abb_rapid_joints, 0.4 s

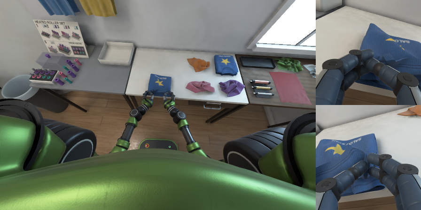R joints -19 -17 95 109 -22 -7, 540 -67 840, 97 0 -23, -3 -99 -14, 0, tips 0 -9 146, 12 7 147, -12 6 147. L joints -11 -18 96 103 -29 -2, 542 101 840, 97 -1 -23, 3 -99 14, 0, tips 0 1 142, 12 0 145, -12 0 145. Torso joints 617. Base. Head 3 66. Camera 91 3 1600, 41 2 -91, 5 -100 0
T_ROB_R: MoveAbsJ [-19.2,-17.0,94.7,108.9,-21.7,-7.1], vmax, fine, tool0;
T_ROB_R: g_MoveTo 0.0;
T_ROB_R: Set_thumb [0.0,-8.5,145.5];
T_ROB_R: Set_index [11.5,6.6,147.3];
T_ROB_R: Set_middle [-11.5,6.3,147.5];
T_ROB_L: MoveAbsJ [-11.4,-17.9,95.5,102.6,-29.2,-2.2], vmax, fine, tool0;
T_ROB_L: g_MoveTo 0.0;
T_ROB_L: Set_thumb [0.0,0.7,142.1];
T_ROB_L: Set_index [11.5,-0.5,145.5];
T_ROB_L: Set_middle [-11.5,0.1,145.4];
Set_torso [617.4];
Set_base [0.0,0.0,0.0];
Set_head [2.8,65.9];

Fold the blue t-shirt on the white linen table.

T_ROB_R: MoveAbsJ [-20.2,-15.2,83.1,145.1,-35.4,-56.3], vmax, fine, tool0;
T_ROB_R: Set_thumb [0.0,17.9,130.2];
T_ROB_R: Set_index [11.5,-14.4,136.3];
T_ROB_R: Set_middle [-11.5,-15.9,135.9];
T_ROB_L: MoveAbsJ [-11.9,-15.6,83.7,133.5,-40.2,-45.8], vmax, fine, tool0;
T_ROB_L: Set_thumb [0.0,-16.8,131.1];
T_ROB_L: Set_index [11.5,16.1,136.1];
T_ROB_L: Set_middle [-11.5,16.6,136.0];
Set_base [-0.2,0.0,0.0];
